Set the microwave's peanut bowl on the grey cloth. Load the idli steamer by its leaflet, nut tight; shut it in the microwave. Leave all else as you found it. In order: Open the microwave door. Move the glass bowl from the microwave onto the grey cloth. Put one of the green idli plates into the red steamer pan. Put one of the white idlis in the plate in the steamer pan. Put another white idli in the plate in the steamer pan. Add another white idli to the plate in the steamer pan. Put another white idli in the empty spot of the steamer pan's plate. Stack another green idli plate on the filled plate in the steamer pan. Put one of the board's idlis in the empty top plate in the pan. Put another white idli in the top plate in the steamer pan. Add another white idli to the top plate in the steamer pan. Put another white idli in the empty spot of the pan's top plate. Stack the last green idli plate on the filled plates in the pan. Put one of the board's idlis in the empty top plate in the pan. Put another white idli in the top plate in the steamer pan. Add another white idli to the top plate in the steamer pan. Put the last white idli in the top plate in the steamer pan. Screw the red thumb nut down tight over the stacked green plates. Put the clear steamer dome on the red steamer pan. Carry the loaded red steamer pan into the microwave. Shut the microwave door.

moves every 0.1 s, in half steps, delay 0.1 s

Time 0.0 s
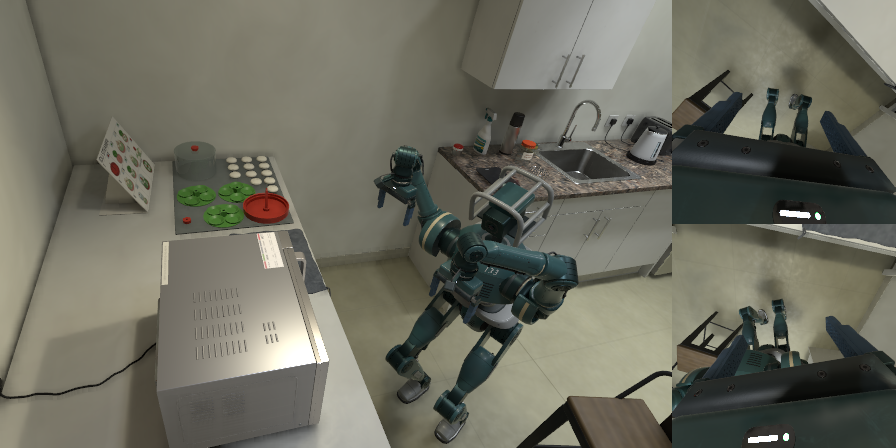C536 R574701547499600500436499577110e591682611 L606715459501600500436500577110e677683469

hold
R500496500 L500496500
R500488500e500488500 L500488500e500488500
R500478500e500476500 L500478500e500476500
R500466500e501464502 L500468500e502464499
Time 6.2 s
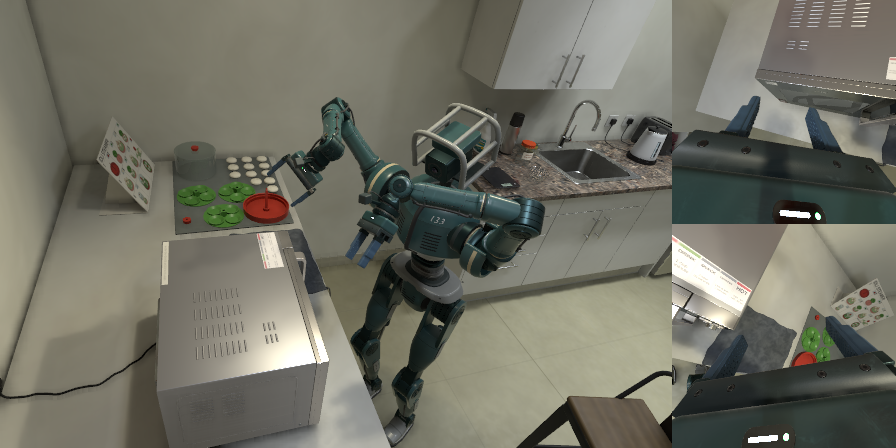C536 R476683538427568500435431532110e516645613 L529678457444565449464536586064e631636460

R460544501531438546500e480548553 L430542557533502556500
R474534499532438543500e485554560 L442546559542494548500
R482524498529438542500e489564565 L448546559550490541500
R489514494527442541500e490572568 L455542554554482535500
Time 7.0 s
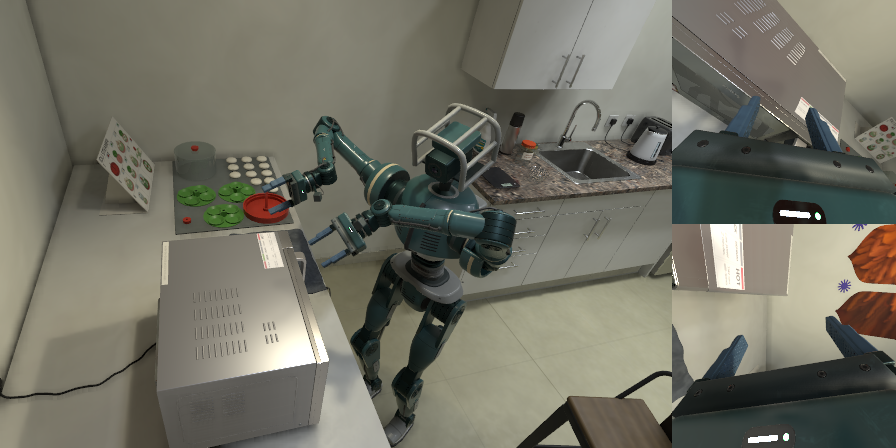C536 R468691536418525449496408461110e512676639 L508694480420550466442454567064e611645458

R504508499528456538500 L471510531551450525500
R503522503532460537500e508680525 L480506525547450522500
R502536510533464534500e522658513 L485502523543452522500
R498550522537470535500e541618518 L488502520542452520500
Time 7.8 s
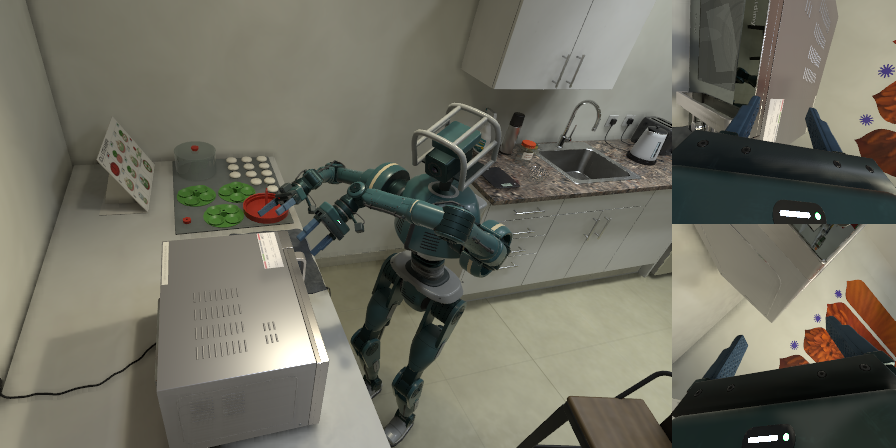C536 R469710544439522424559449437110e526724650 L502696490437558448445419478064e594650469

R529616530522486541500 L503514525560442511500
R541614516515492537500 L503516525561442508500
R554606500506502532500e609590481 L502518527562442506500
R563598486502508527500e622610455 L499518526562442504500
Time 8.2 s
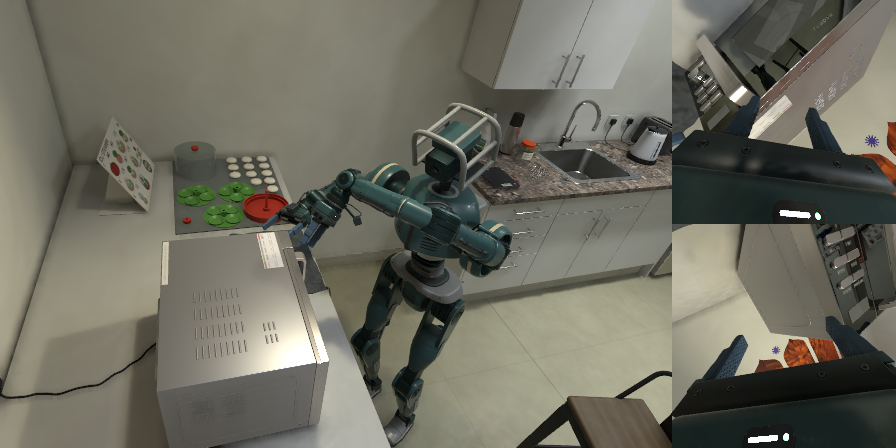C536 R476734549439517423574478437110e547734655 L503699495454576455472439426064e587655473

R575588473504514522500e632602436 L499516526563444501500
R583582470511518517500e641578426 L498514527562444499500
R591572469515518511500e638550429 L496512527563444497500
R587562470518516508500e622524438 L495510526556448495500
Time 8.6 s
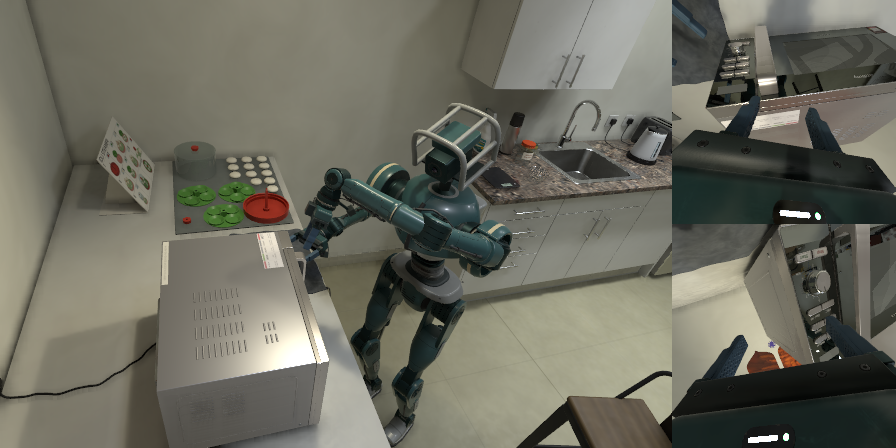C536 R492753544429510431569493428110e575755642 L502703501468592478509480403064e583661474

R553536482514508503500e573508463 L497506514535468495500
R517512493e523500489
R501502502502500499500e497498503 L499500503
hold
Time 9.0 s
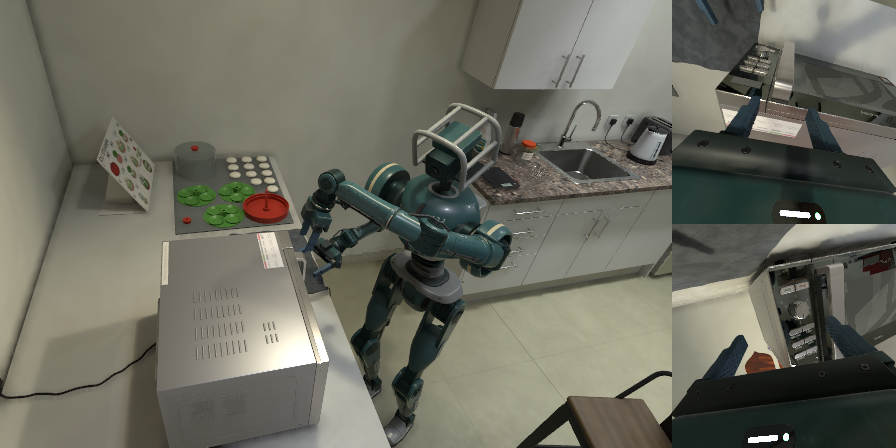C536 R501759541424514436565500424110e592758633 L502704504474596493528500404064e581665473

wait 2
R498500501
hold
R498500501
hold
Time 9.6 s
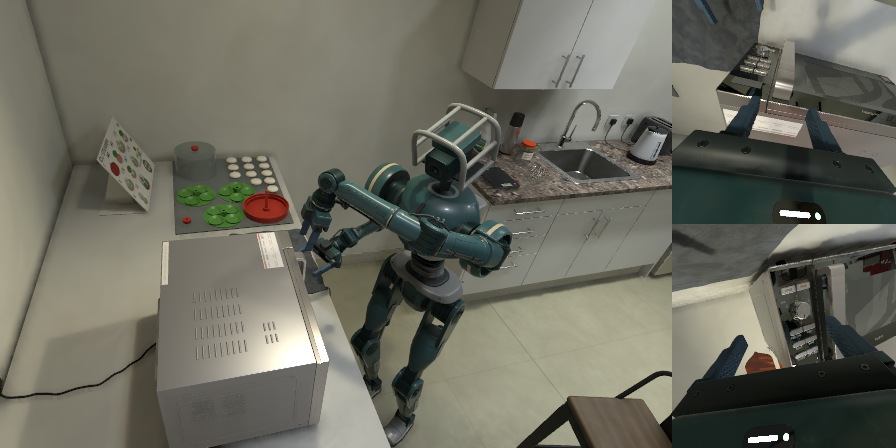C536 R501759541424514436565500424110e591758633 L502704504474596492528500404064e581665473

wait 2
Re490498508
R500502500e476494520
Re462490530
Re455486533
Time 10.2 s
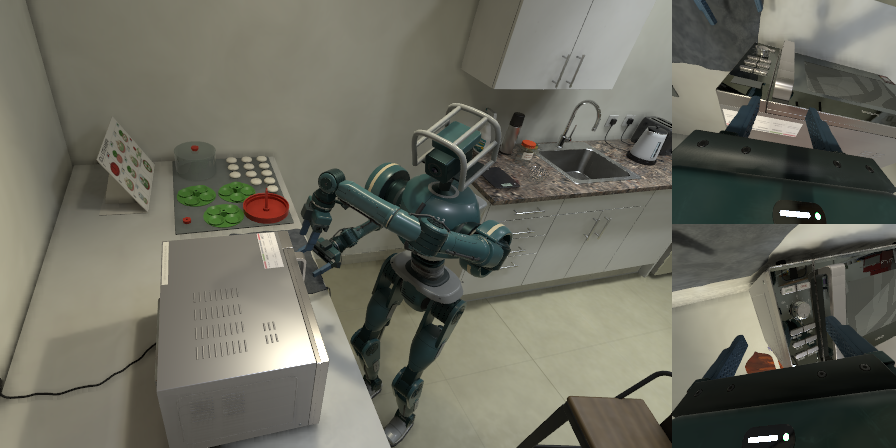C536 R501759541424514436565500424110e589758635 L502704504474596492528500404064e581665473

Re449484535
Re443482535
Re434478534
R500500500e425474534
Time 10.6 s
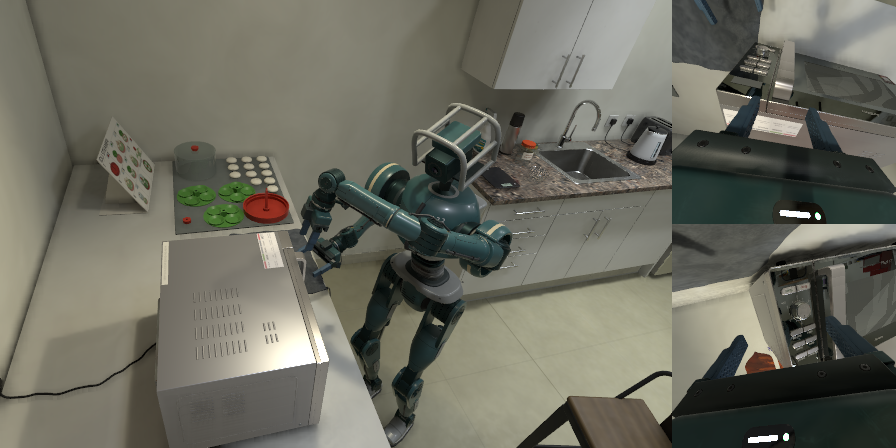C536 R501759541424514436565500424110e575753644 L502704504474596492528500404064e581665473

R501502502e417468530
Re411464526
Re407462519
Re404458512
